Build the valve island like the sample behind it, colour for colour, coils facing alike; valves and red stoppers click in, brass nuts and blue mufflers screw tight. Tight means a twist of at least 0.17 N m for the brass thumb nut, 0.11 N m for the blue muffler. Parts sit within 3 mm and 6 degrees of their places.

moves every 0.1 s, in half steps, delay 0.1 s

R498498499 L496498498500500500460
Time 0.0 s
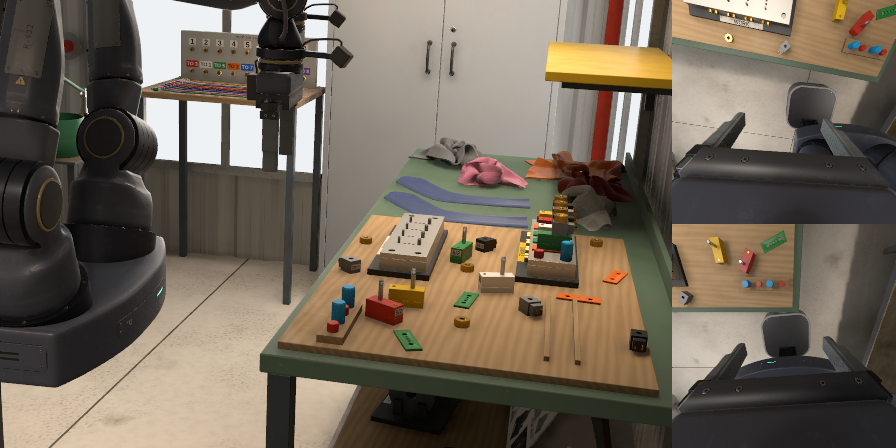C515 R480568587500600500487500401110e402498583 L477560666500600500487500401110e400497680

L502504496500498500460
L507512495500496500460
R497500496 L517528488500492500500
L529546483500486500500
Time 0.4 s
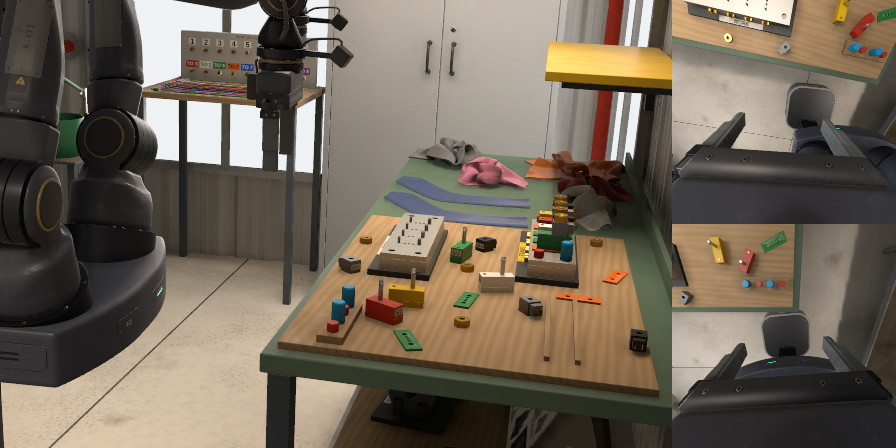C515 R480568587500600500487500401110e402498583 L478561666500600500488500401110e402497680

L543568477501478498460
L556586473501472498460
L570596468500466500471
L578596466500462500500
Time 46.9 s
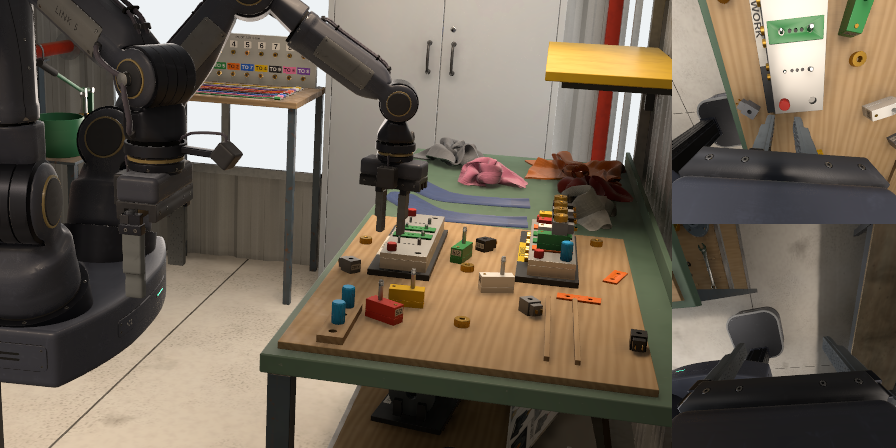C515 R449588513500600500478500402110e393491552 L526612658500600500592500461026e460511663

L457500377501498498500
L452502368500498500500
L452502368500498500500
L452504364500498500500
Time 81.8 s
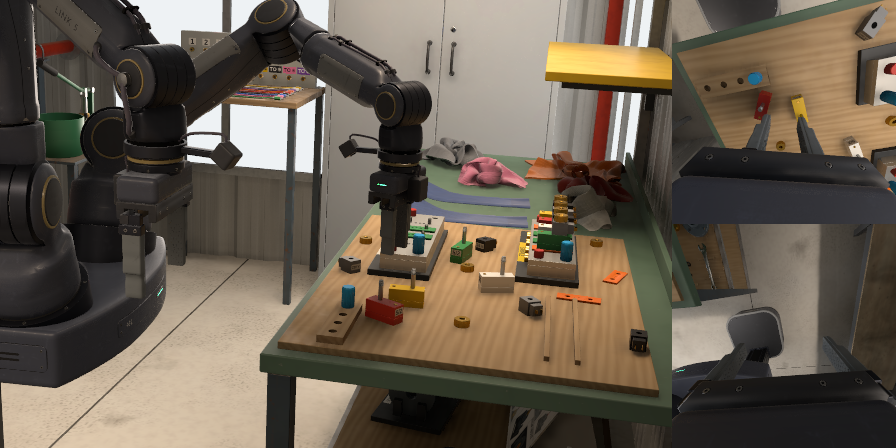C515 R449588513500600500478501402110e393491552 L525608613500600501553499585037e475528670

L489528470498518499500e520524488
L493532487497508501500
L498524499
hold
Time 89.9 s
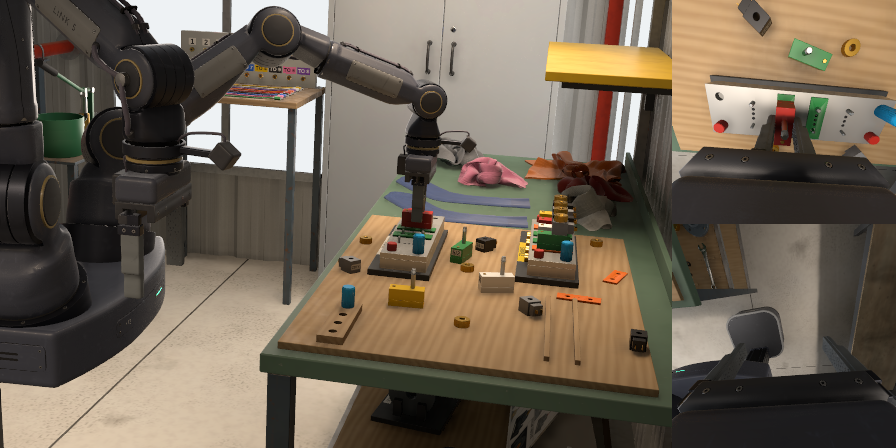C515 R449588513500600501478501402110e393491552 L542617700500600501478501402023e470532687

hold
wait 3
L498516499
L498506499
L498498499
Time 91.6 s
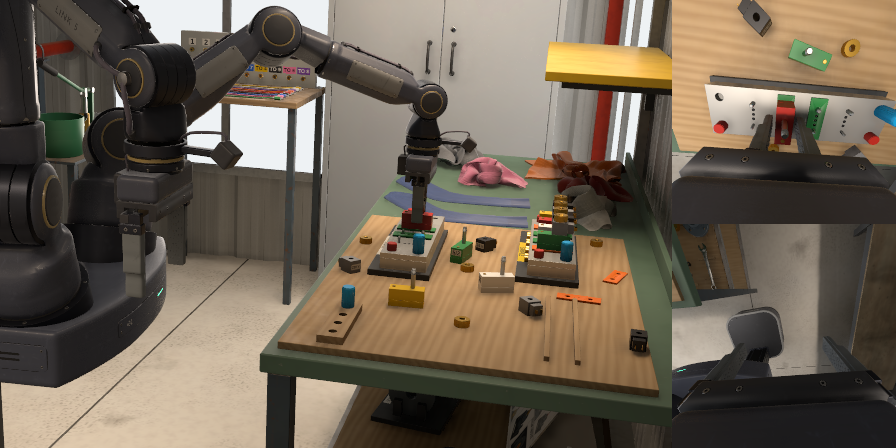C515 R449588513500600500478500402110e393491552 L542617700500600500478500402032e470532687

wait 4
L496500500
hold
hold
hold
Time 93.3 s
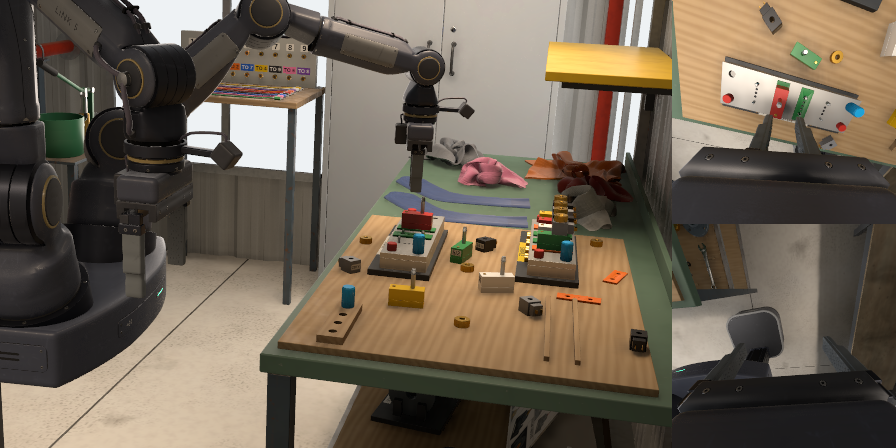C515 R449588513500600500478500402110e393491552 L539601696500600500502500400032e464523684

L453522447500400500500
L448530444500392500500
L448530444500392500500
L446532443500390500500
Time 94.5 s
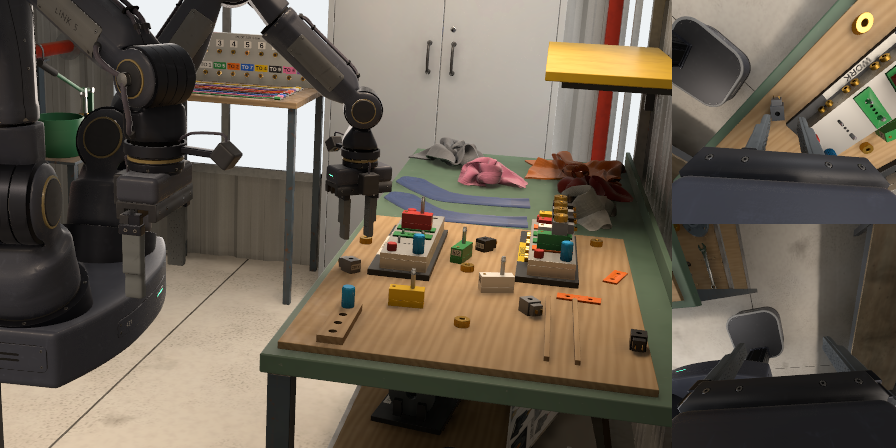C515 R449588513500600500478501402110e393491552 L511618665500600500586500550038e454506664

L495532493
L496520498500498500500
L497508501
hold
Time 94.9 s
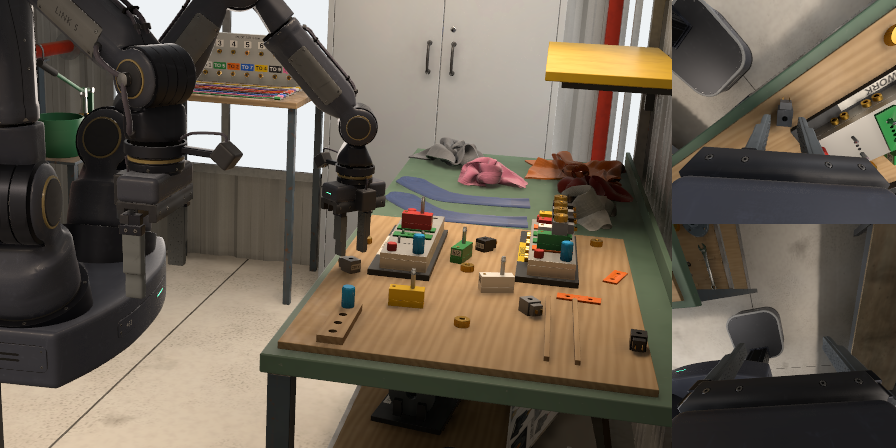C515 R449588513500600500478501402110e393491552 L510624663500600500580500560038e457508661

hold
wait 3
L500498500
hold
hold
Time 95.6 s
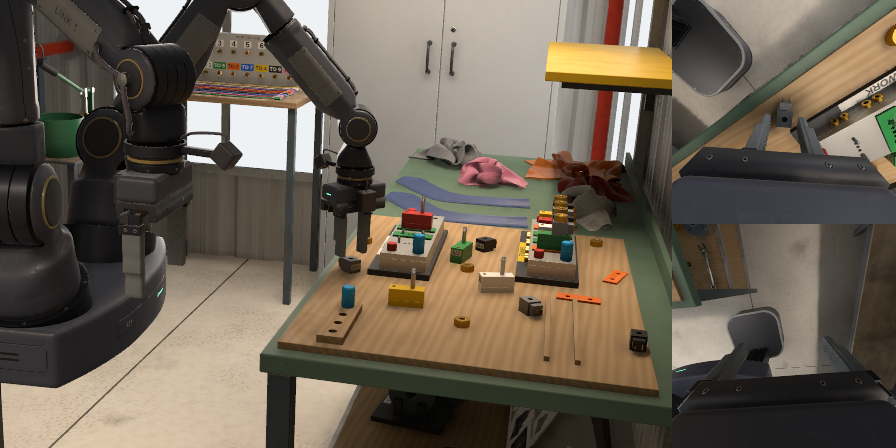C515 R449588513500600501478501402110e393491552 L510625663500600500580500560038e457508661

hold
L499506502
L499512502
L499518502500502500500
L498520499
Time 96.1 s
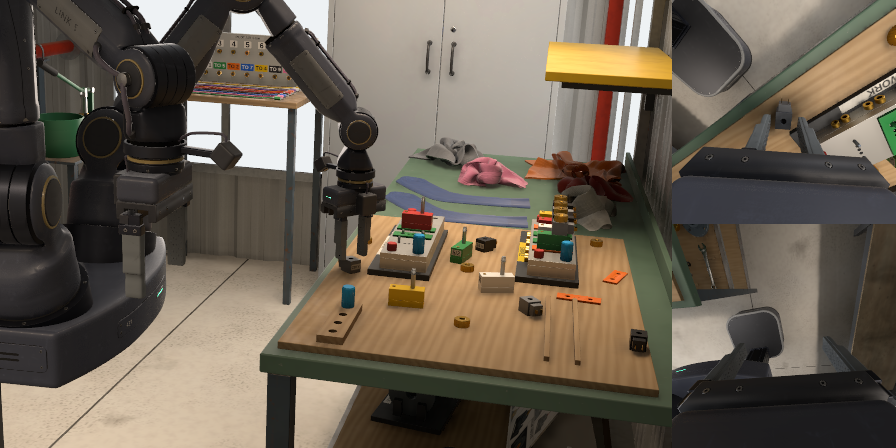C515 R449588513500600501478501402110e393491552 L510627664500600500580500560038e458509661

L498518499
L498510499
L497504501
hold
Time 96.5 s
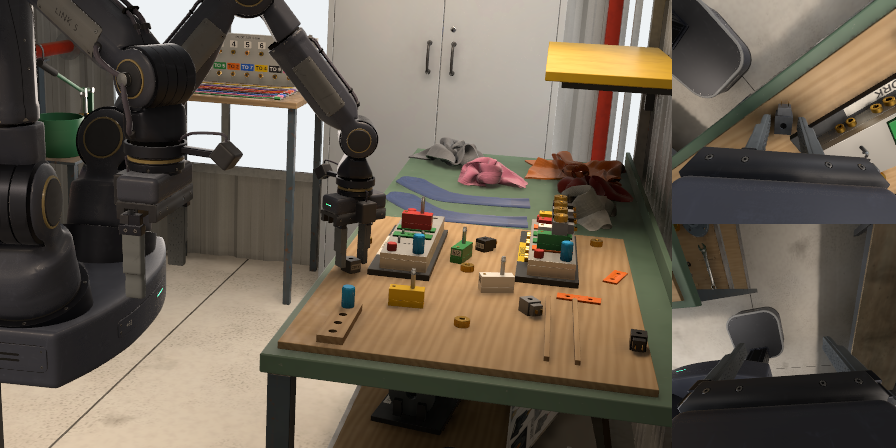C515 R449588513500600501478501402110e393491552 L510630664500600500580500559038e460510661

hold
L498498499500500500481
hold
hold
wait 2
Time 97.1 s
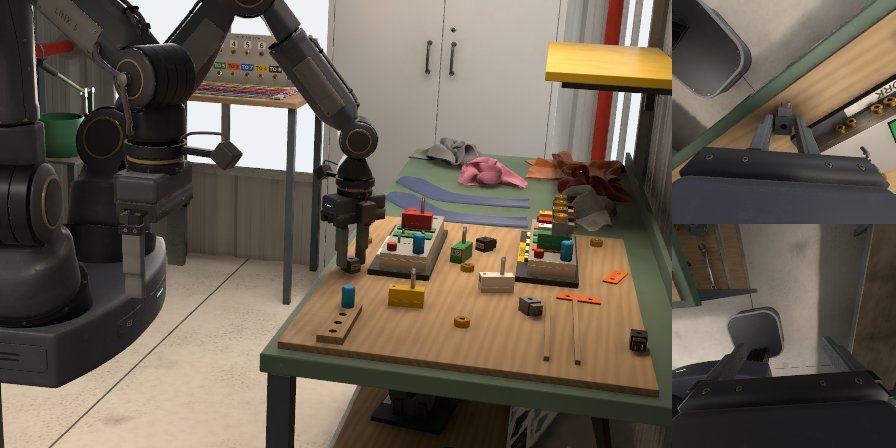C515 R449588513500600501478501402110e393491552 L510630664500600500580500559024e460511661

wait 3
L500488500
L501476503500504500500
L506464510500516500500
L514460516498532499500
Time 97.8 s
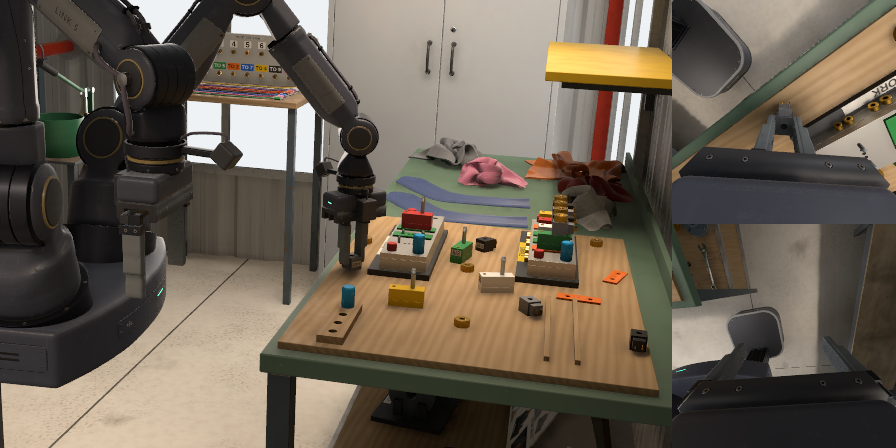C515 R449588513500600501478501402110e393491552 L510628664500600500581500559023e459510661

L526458529500556500500
L536460539500576500500
L545458548500594500500
L551454555500606500500
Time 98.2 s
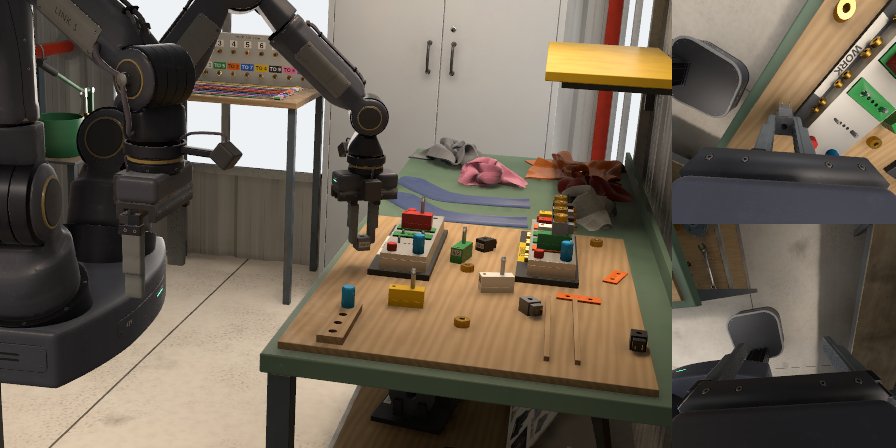C515 R449588513500600501478501402110e393491552 L515620669500600500597500524023e457509667

L553450558500614500500
L553450558500616500500
L556450558500618500500
L556450558500616500500
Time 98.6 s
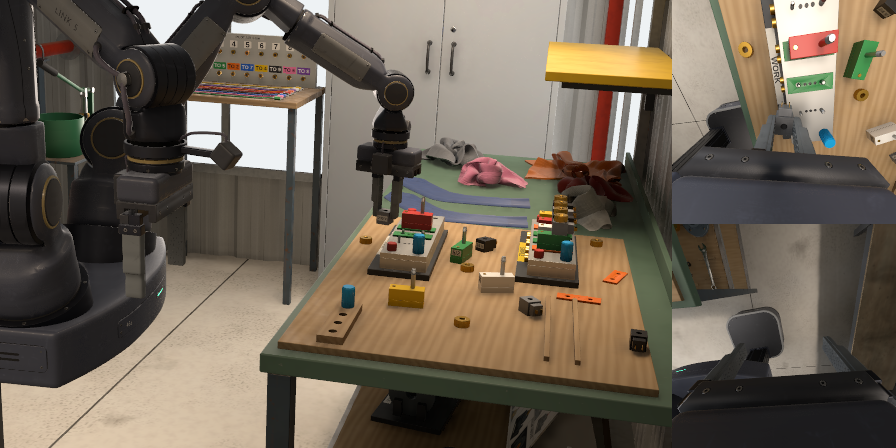C515 R449588513500600501478501402110e393491552 L527610681500600500586500448023e458513676

L552452556500612500500
L548456551501604498500
L543460544501592498500
L534470535500572500500
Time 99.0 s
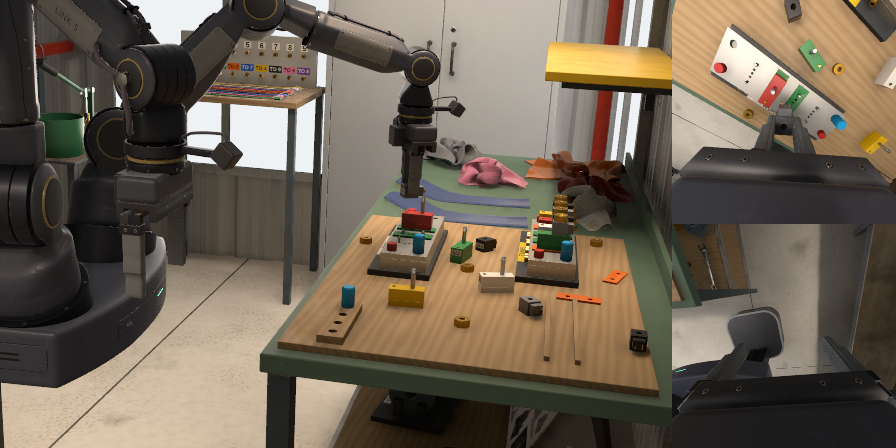C515 R449588513500600501478501402110e393491552 L538600693500600500522500402023e463521682

L523490525500552500500
L514510516500536500500
L505520507501518498500
L501522503
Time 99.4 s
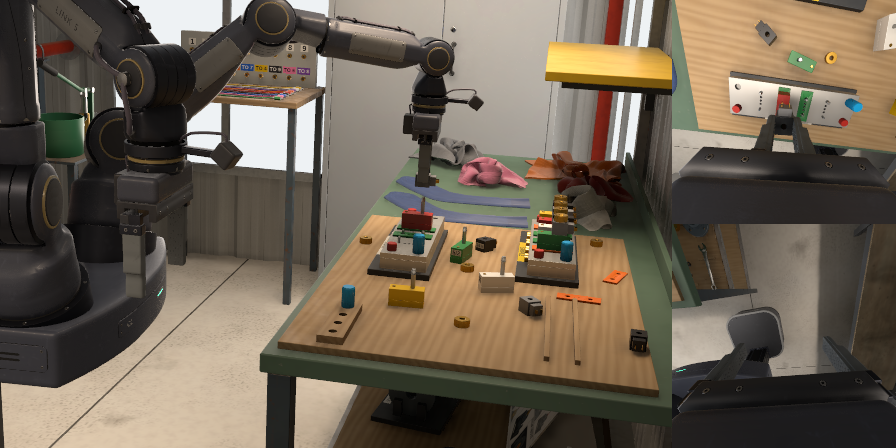C515 R449588514500600500478501402110e393491552 L544598699499600500481500402023e468527684

L498512499
L498504499500500500500
hold
hold
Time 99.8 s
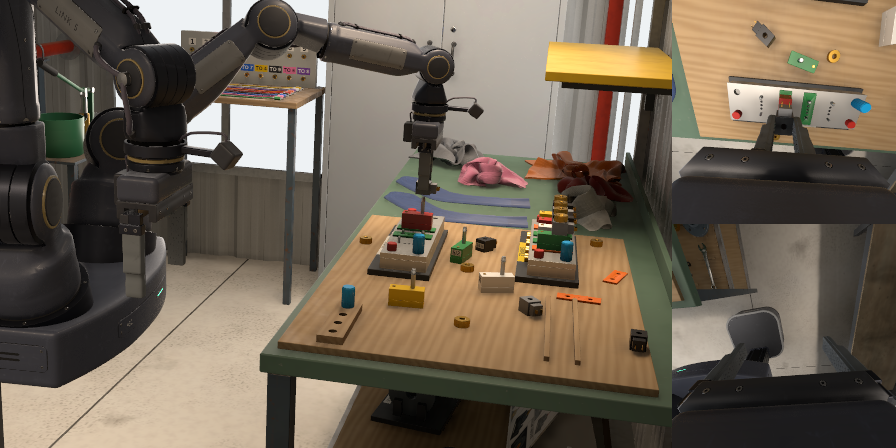C515 R449588514500600500478500402110e393491552 L544601699500600500478500402023e468528685

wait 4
L499500497499500497500
L498506495
L497514496499500497500
L498520499
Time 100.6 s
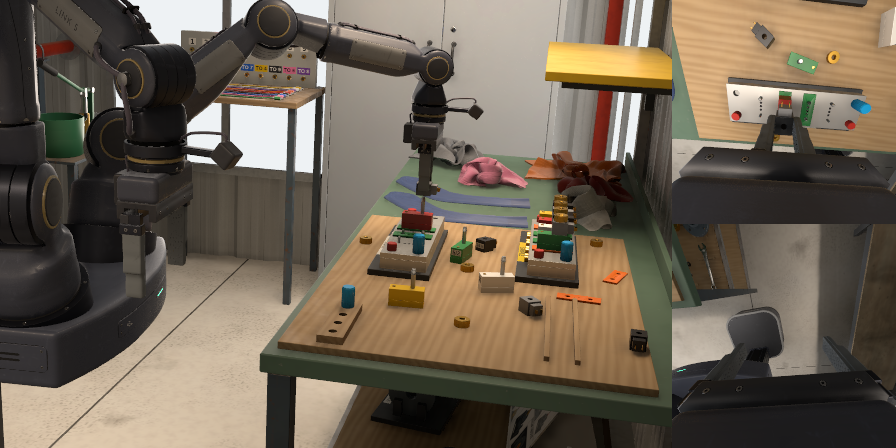C515 R449588514500600500478500402110e393491552 L544602699501600500478500402023e468528685

L498522499
L498524499
L496524498
L496524498e504512509
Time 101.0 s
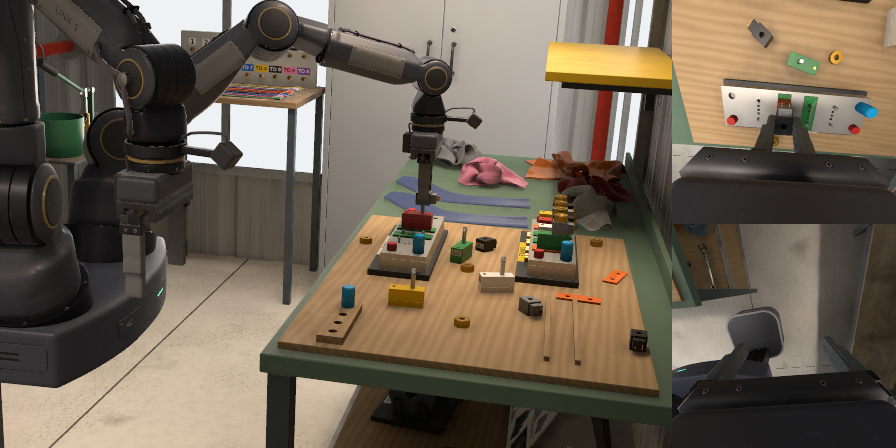C515 R449588514500600500478500402110e393491552 L544607699502600500478500402023e469529686

L498518499
L498508499
L498500499
hold
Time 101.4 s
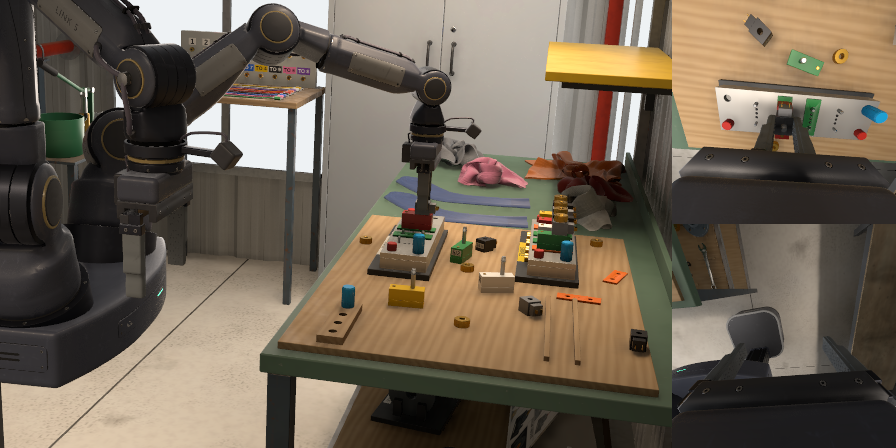C515 R449588514500600500478500402110e393491552 L544611699501600500478500402023e469531687

hold
L498500499500500500510
L498500499500500500509
hold
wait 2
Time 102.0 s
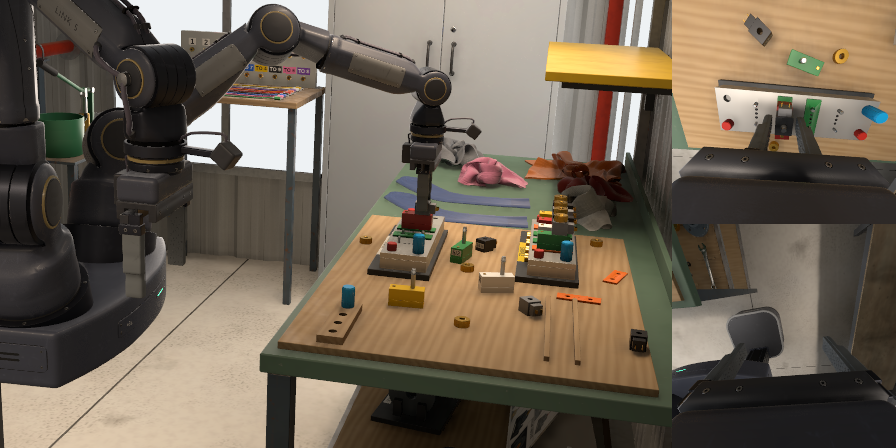C515 R449588513500600500478500402110e393491552 L544611699501600500478500402033e469531687

hold
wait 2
L496488498
L496476498
L494456499500496500500
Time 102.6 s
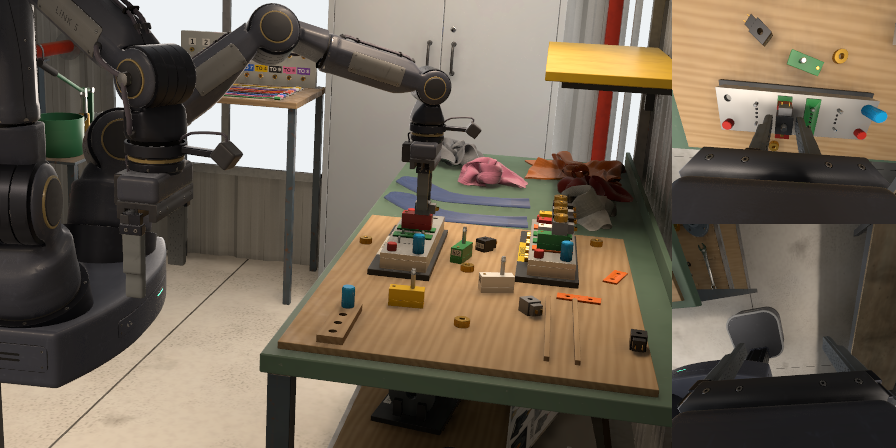C515 R449588514500600500478500402110e393491552 L544610699501600500478500402032e469531687

L490446502500492500506
L478452507500482500500
L467470512500470500500
L451494518502454501500
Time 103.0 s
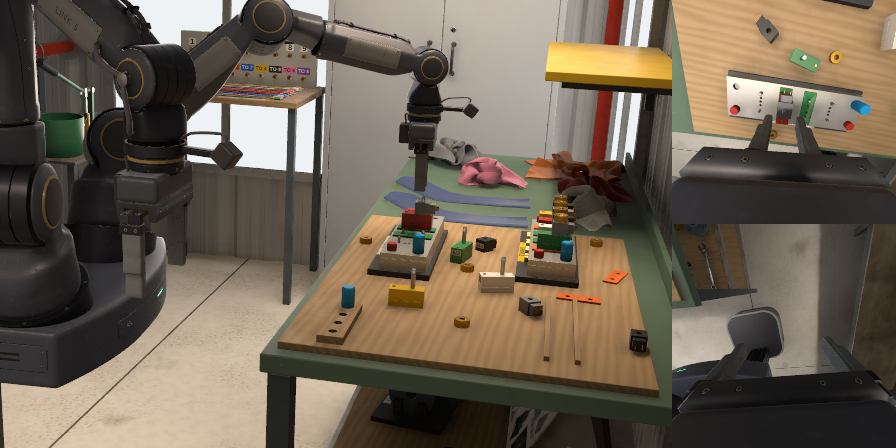C515 R449588513500600500478500402110e393491552 L542601700502600500487500401038e466526686

L437512522502440501500
L425528525499430502500
L419538526497426501500
L430554523499436502500
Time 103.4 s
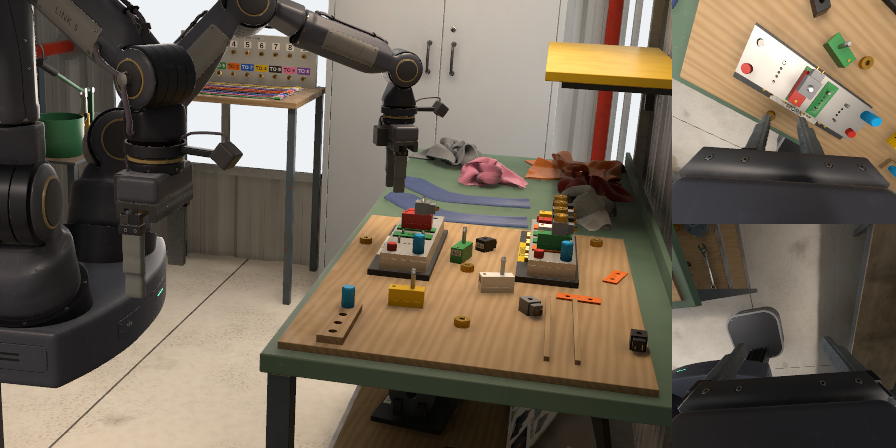C515 R449588513500600500478500402110e393491552 L528605705501600500532500405038e458519687

L445566519500450500500
L465574511500466500500
L481572506500482500500
L490556502499492502500
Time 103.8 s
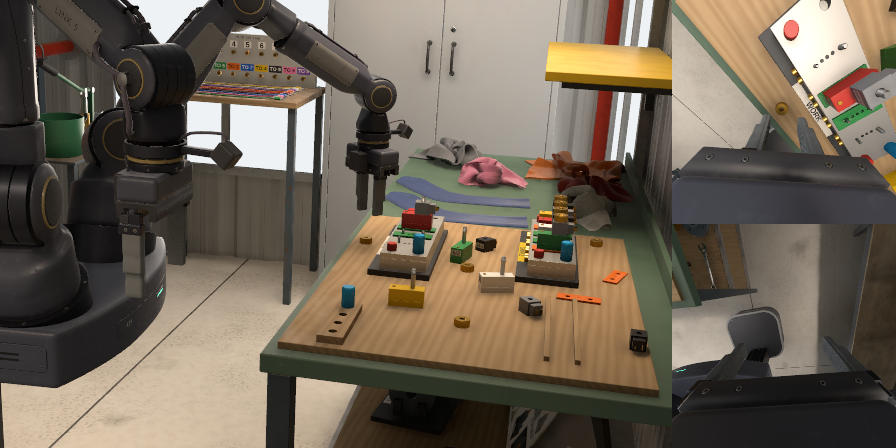C515 R449588513500600500478500402110e393491552 L519619708500600500561500420038e455517688

L495538502
L498520499
hold
L498500499
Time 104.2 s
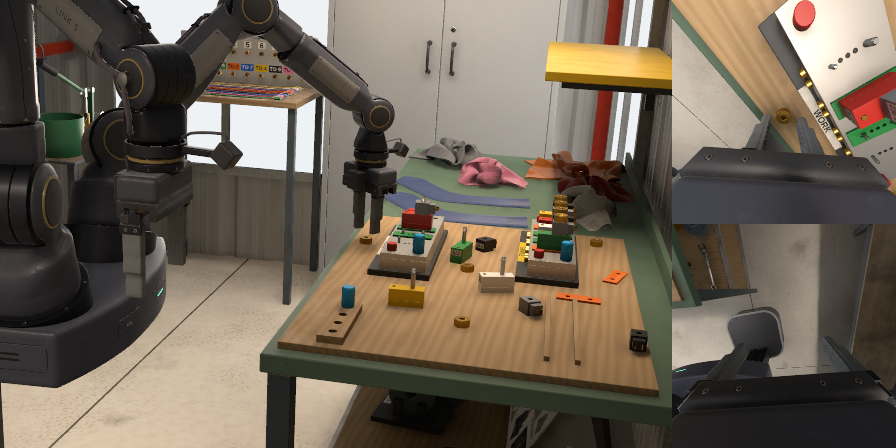C515 R449588514500600500478500402110e393491552 L518627709500600500562500422038e458521690

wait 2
L498504499
L498512499
L498520499
L498522499
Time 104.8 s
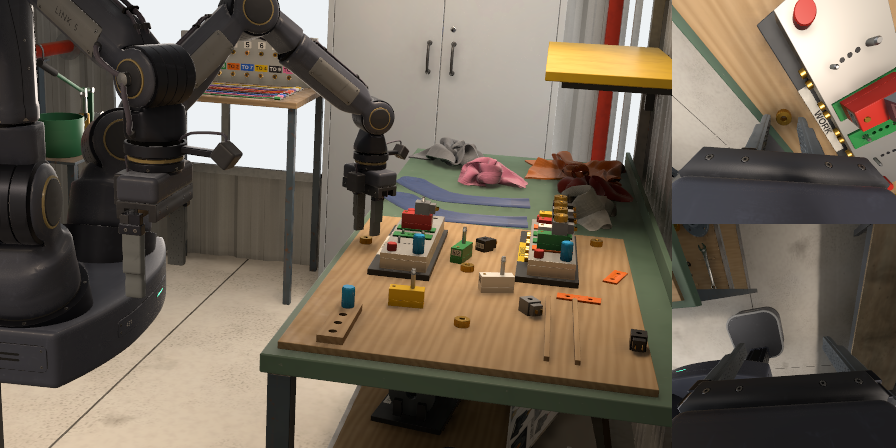C515 R449588513500600500478500402110e393491552 L518628709500600500562500422038e459522690

L498518499
L498512499
L498504499501500498500
hold
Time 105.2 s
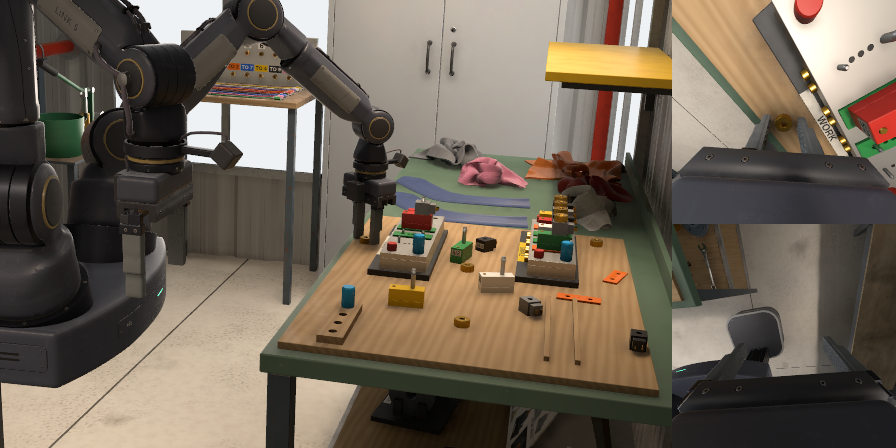C515 R449588514500600500478500402110e393491552 L518632709500600500562500422038e460524690

hold
L498498499500500500478
hold
hold
hold
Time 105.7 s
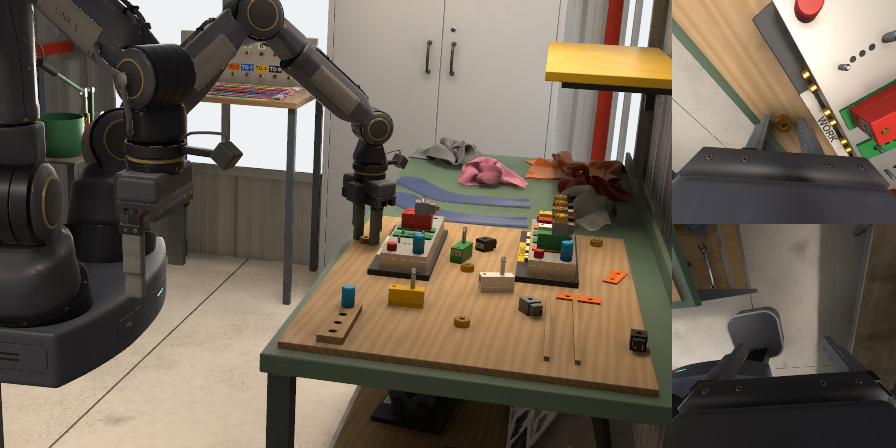C515 R449588514500600500478500402110e393491552 L518633709500600500562500422038e460524690

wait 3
L498498499500500500492
hold
hold
L498488499
L498476499
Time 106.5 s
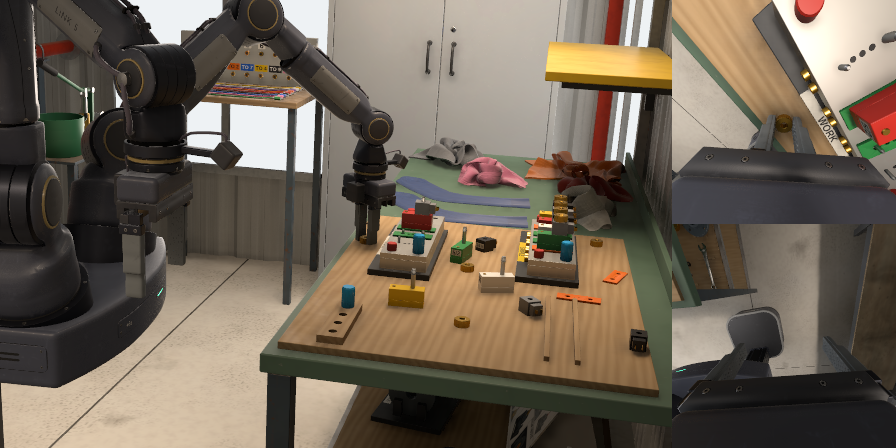C515 R449588514500600500478500402110e393491552 L518632709500600500562500422023e460524690

L501454498500496500500
L506436496500492500500
L518420491500480500500
L532414485500468500500
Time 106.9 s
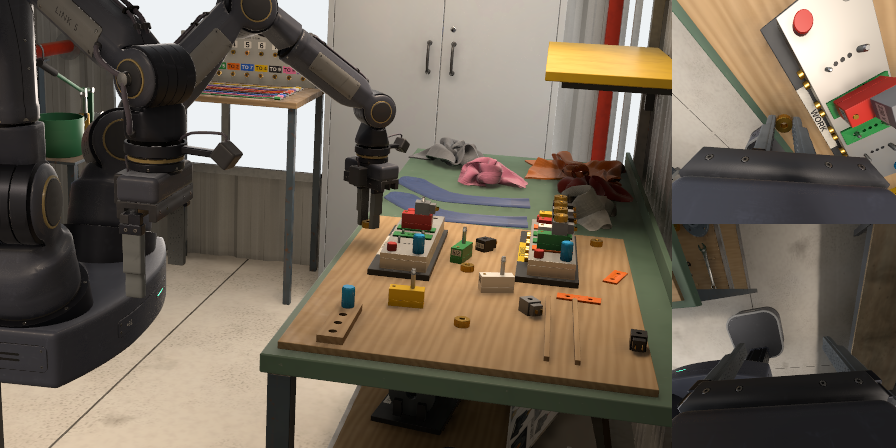C515 R449588514500600500478500402110e393491552 L519622708500600500565500424023e458520689

L551418479500450500500
L565428474500434500500
L571438471500428500500
L568450472500430500500e541526476
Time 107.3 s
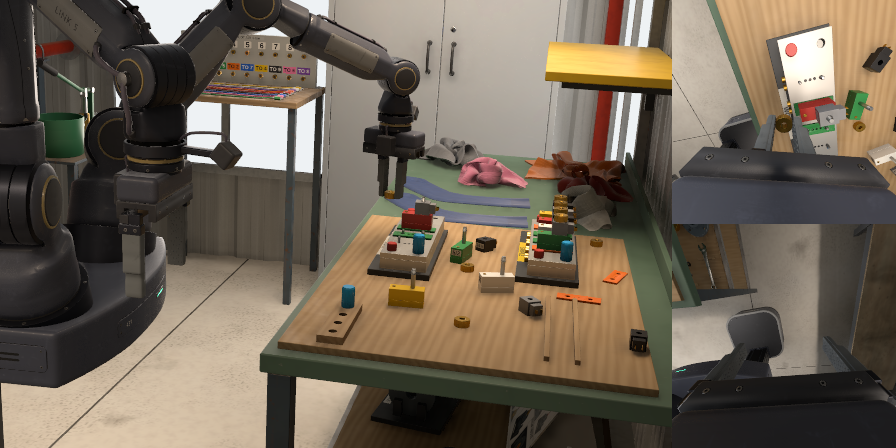C515 R449588513500600500478500402110e393491552 L529608705500600500586500449023e460518683

L556462477500442500500
L543472481501454498500
L530492486501466498500
L518510491500478500500
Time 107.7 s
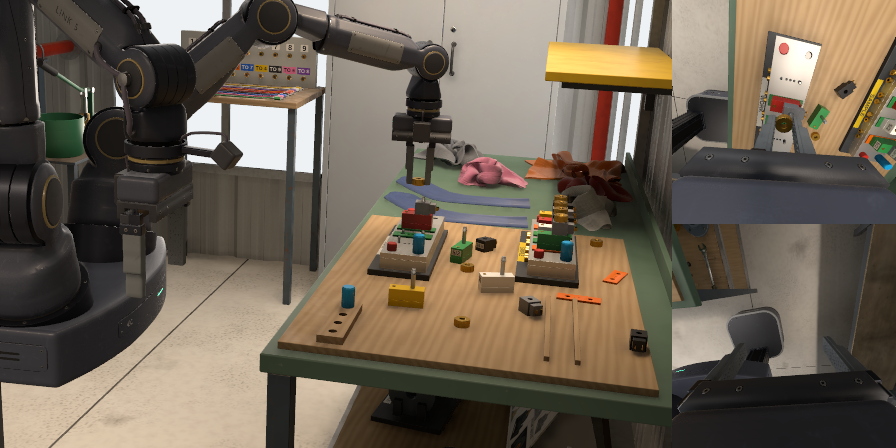C515 R449588514500600500478500402110e393491552 L541599700500600500599500490023e468523679

L508522497500490500500
L503520499
L498512499
hold
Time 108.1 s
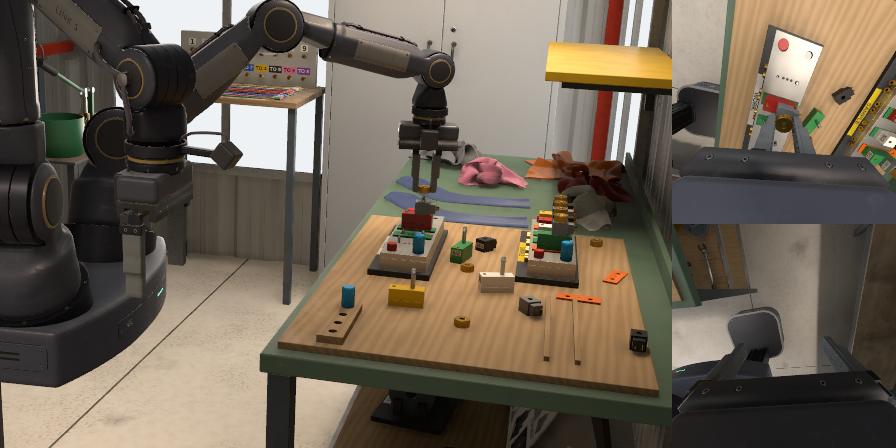C515 R449588514500600500478500402110e393491552 L544603699500600500600500500023e471526678

hold
L498498499
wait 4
L498502499
L498504499
L498508499
L498508499
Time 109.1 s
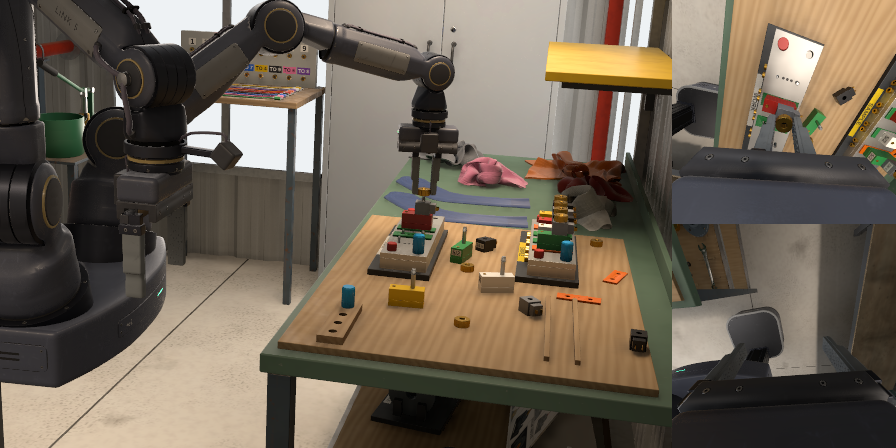C515 R449588513500600500478501402110e393491552 L544604699500600500600500500023e471527678

L498508499
L498508499500504500500
L496506498500520500500
L498502499500540500500
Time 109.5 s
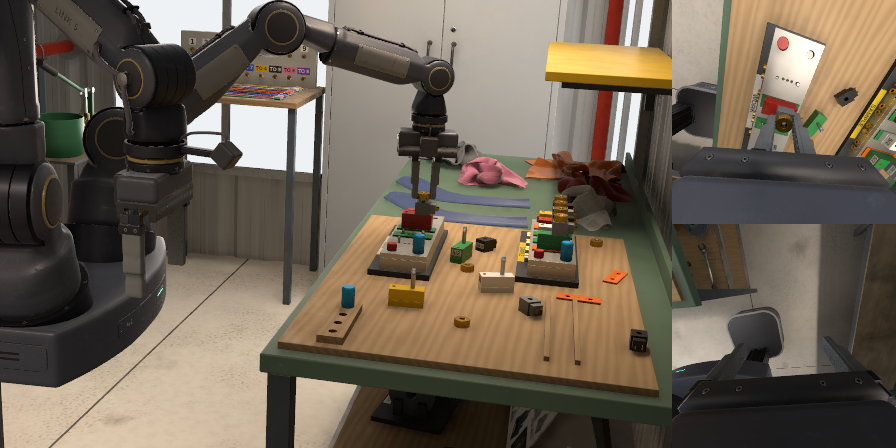C515 R449588513500600500478501402110e393491552 L544606699500600500600500499023e471527678

L496502498500570500500
L496502498498596499500
L496502498500608500500
L496502498500614500500
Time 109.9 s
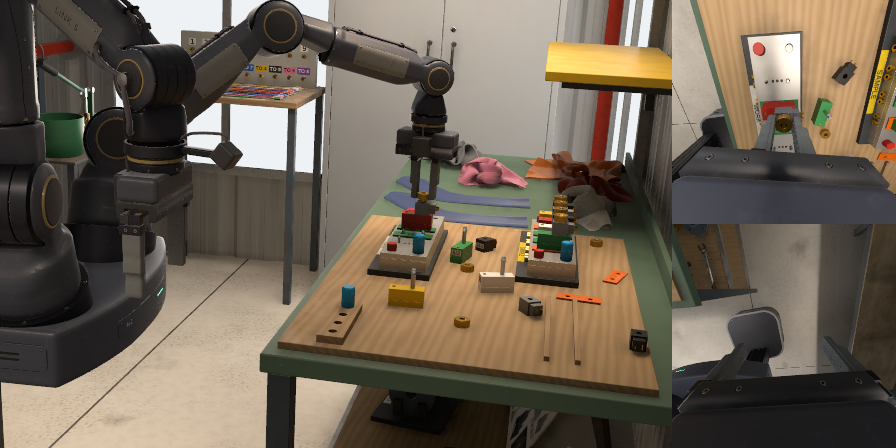C515 R449588513500600501478501402110e393491552 L544606699500600500589500455023e471528680

L496502500500610500500
L496502500499612502500
L496502500499612502500
L496502500499614502500
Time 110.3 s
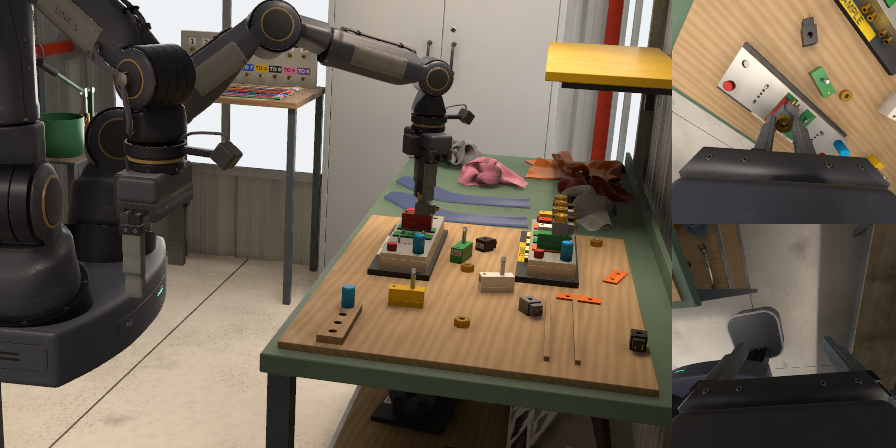C515 R449588513500600501478501402110e393491552 L544606699500600501531501405023e470528683

L496502500500612500500
L495502502500612500500
L496502503500612500500
L496502503500614500500
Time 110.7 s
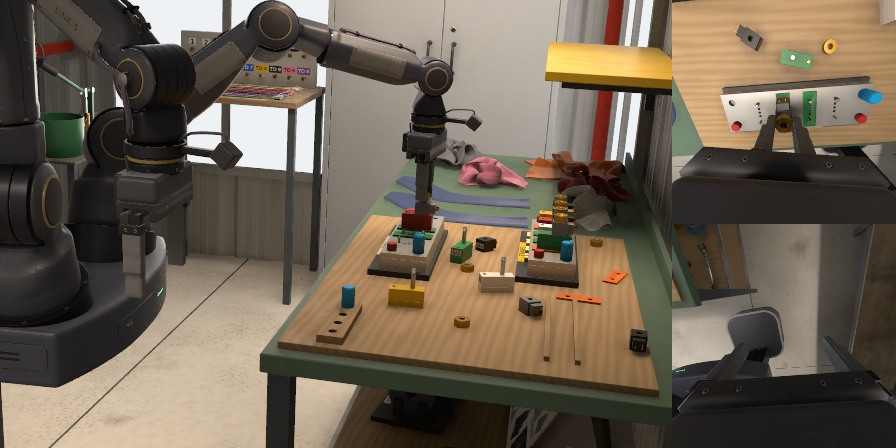C515 R449588513500600501478501402110e393491552 L544606699500600500454500411023e469530686

L496502503500614500500
L496502503502614501500
L496502503502614501500
L498502504501612498500
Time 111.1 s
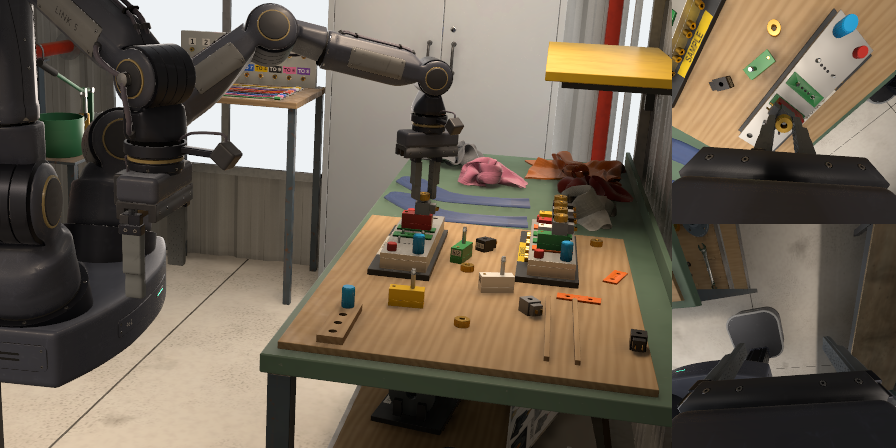C515 R449588513500600501478501402110e393491552 L544606699500600500407500462023e468531689

L498502504501610498500e496514521
L499502502501614498500
L497502501500610500500
L500502500500606500500
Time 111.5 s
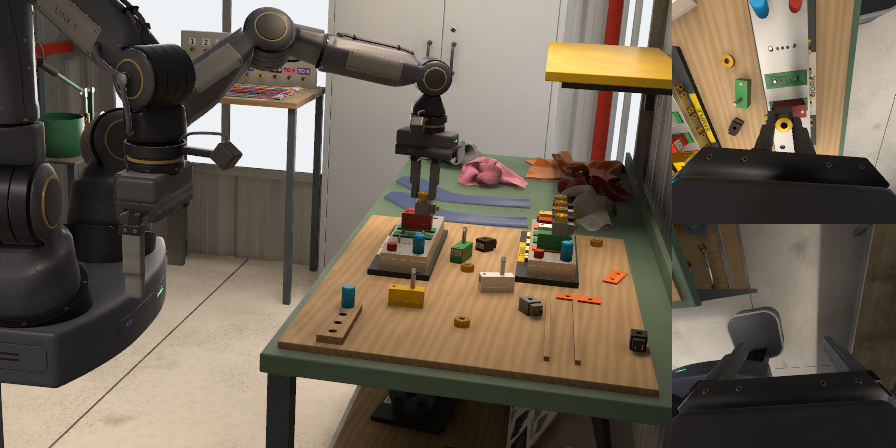C515 R449588513500600501478501402110e393491552 L544606699500600500413500550023e467534693

L500502500502586501500
L500502500503562499500
L500502500501532498500
L500502500500512500500
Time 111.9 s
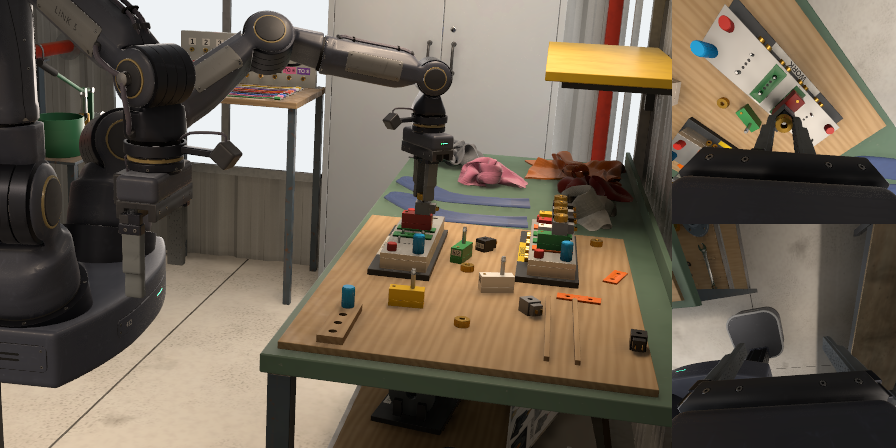C515 R449588513500600500478501402110e393491552 L544607699500600500454500589023e467535694

hold
hold
L500502500501500498510
L500502500501500498509
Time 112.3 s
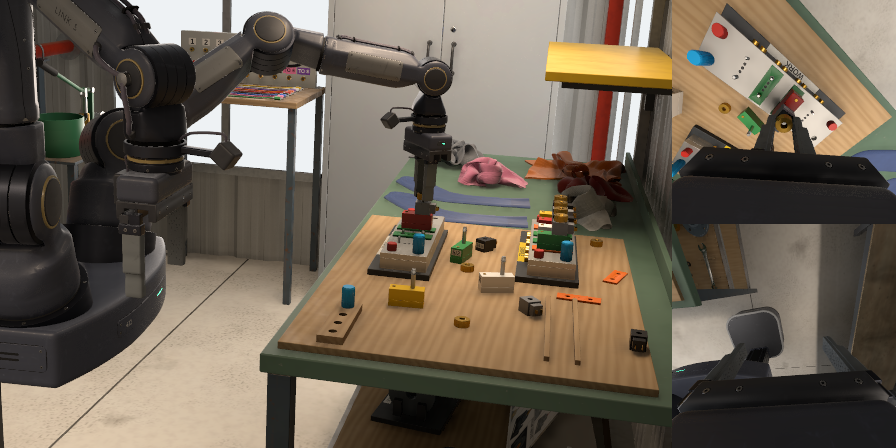C515 R449588513500600501478501402110e393491552 L544607699500600500462500593023e467535694

hold
hold
hold
hold
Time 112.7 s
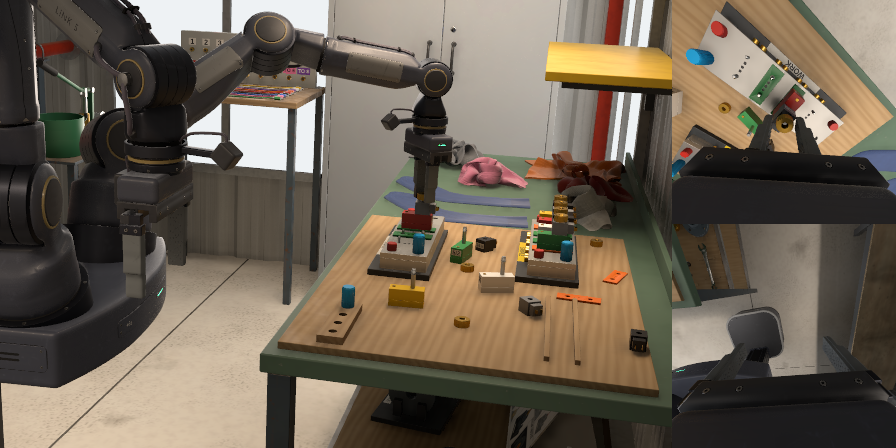C515 R450588513500600500478500402110e393491552 L545607699500600500462500593032e467536694

L496496500500496500500
L496496500500478500500
L498498499500454500500
L498498499500422500500
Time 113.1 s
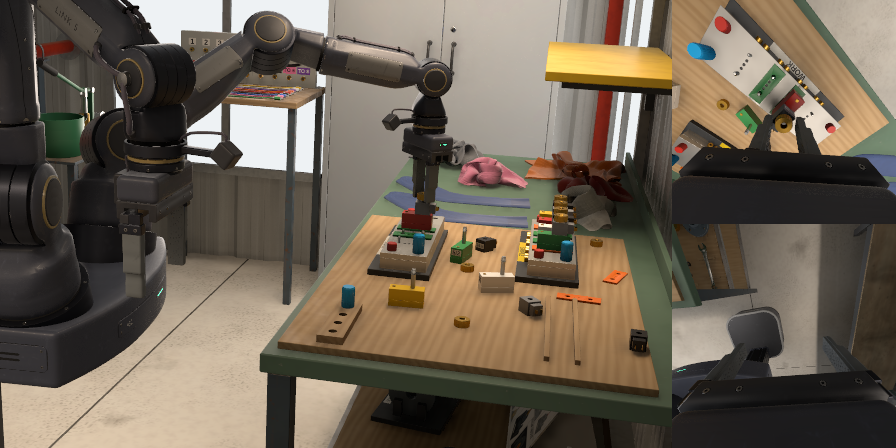C515 R449588514500600500478500402110e393491552 L544607699500600500453500588032e467535694

L498498499500396500500
L498496499501382498500
L496496498500378500500
L496496498500380500500
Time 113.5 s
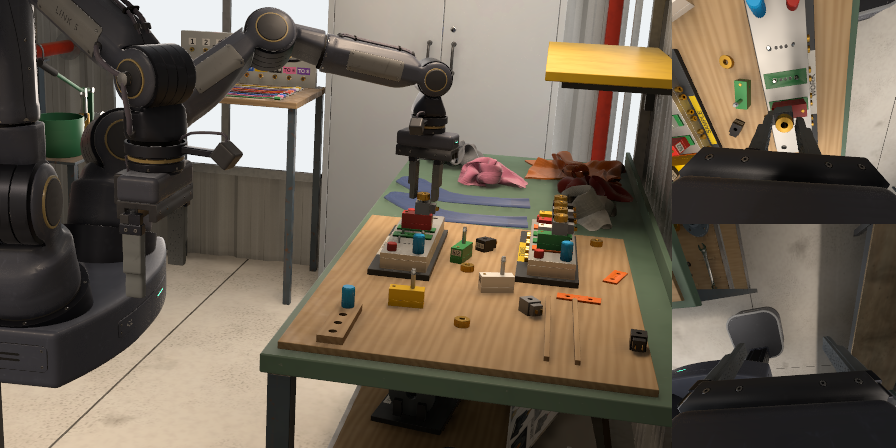C515 R449588514500600500478500402110e393491552 L544607700500600500410500544032e467533692

L496496498500380500500
L496496498500378500500e503494490
L498498499500382500500
L498498499500380500500
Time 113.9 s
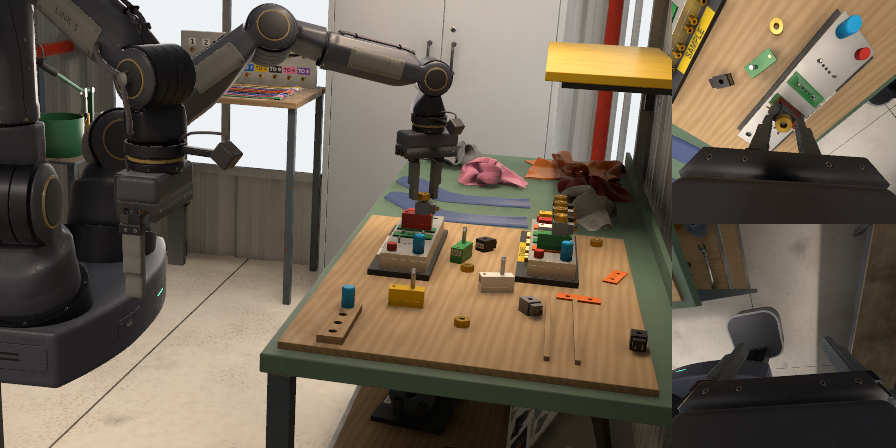C515 R449588513500600500478500402110e393491552 L544607699500600500413500450032e468531689

L496498498500380500500
L496496498500382500500
L496498498500380500500
L498498499500380500500
